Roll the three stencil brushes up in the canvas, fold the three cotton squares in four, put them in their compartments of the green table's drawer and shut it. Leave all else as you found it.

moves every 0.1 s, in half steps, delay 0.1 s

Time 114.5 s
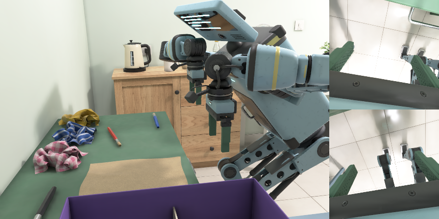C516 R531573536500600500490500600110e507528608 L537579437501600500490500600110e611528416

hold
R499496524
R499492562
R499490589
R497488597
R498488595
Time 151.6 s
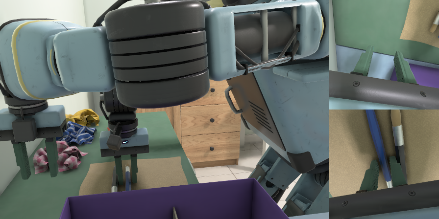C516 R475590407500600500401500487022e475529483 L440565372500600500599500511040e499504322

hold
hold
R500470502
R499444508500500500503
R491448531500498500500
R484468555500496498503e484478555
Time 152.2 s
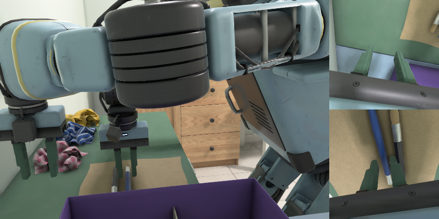C516 R475584407500600500401500487025e473527483 L440565372500600500599500511040e499504322

R479476566500496500500e487478565
R480480570500494500500
R478488576500492500500
R477496582500492498504
R477500586500492498500
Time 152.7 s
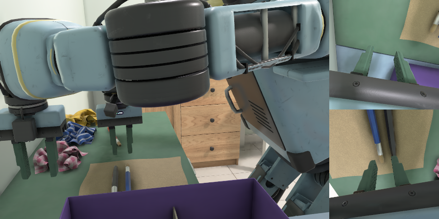C516 R470577425499600500402499482028e471522501 L440565372500600500599500511040e499504322

R477500586500492500500
R477500584502490500500
R477500586502490500504
R477500586500492500500e522482579
R477500586500492500500
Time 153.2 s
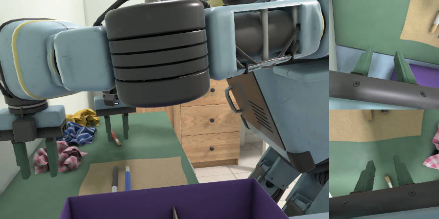C516 R464577448500600500404500474036e474520524 L440565372500600500599500511040e499504322

R477500586500490500500
R477502584500490498504
R477500584500492498500
R477504584500492500500
R479530580
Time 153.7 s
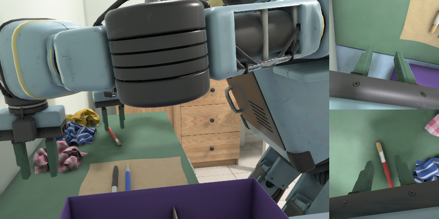C516 R457577474500600500406500465040e485516547 L440565372500600500599500511040e499504322

R485554569
R492556539e516510518
R497544512
R498528500
R500516498
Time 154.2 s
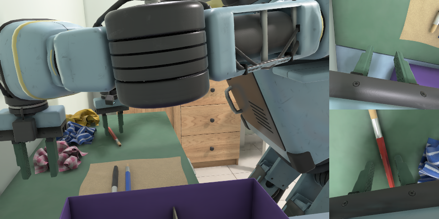C516 R454588485500600500407500463040e489518551 L440565372500600500599500511040e499504322

R500508500
hold
hold
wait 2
R500502500500500500496
hold
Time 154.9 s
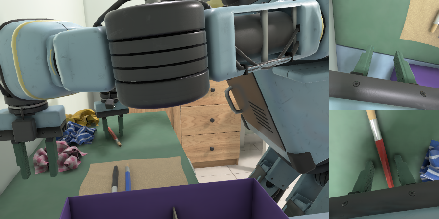C516 R454590485500600500407500464040e489519551 L440565372500600500599500511040e499504322

R500502500500500500496
R500500500500500500496
R500500500500500500496
R500500500500500500496
R500500500500500500496
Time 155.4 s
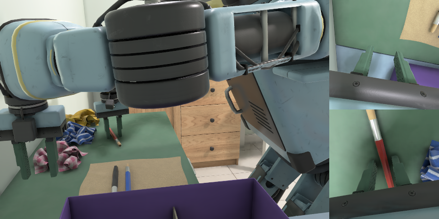C516 R454591485500600500407500463030e489519551 L440565372500600500599500511040e499504322

R500500500500500500496
R500500500500500500496
R500500500500500500496
R500500500500500500496
R500500500500500500496
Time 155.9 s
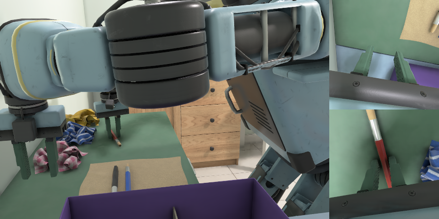C516 R454591485500600500407500463018e489519551 L440565372500600500599500511040e499504322

R500500500500500500496
R500500500500500500496
R500500500500500500496
hold
R500500500500500500497
R500500500500500500497
R500500500500500500497
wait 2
R507462491
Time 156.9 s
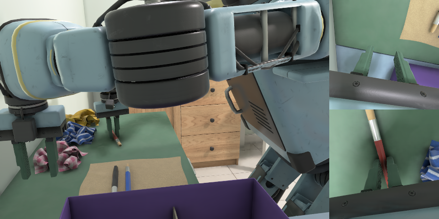C516 R454591485500600500407500463012e489519551 L440565372500600500599500511040e499504322

R513430477
R516446449500504500500
R519482422500508500500
R520496410500510500500
R518498407500508500500e458510427
